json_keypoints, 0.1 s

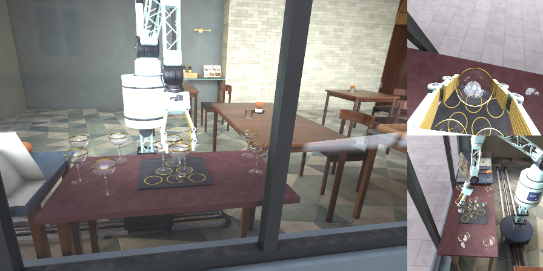R 174 -777 946, 5 -47 -88, -100 -7 -1, 97. Base. Camera 90 -1791 1340, 17 93 -31, 98 -17 3
{"arm": {"points": [168.8, -720.7, 1052.0, 232.7, -772.7, 947.0, 116.0, -781.2, 945.4]}, "base": [0.0, 0.0, 0.000]}

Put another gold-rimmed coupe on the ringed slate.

{"arm": {"points": [159.4, -691.0, 1043.1, 214.6, -745.3, 937.0, 108.0, -749.4, 937.2]}, "base": [-0.1, 0.0, 0.000]}
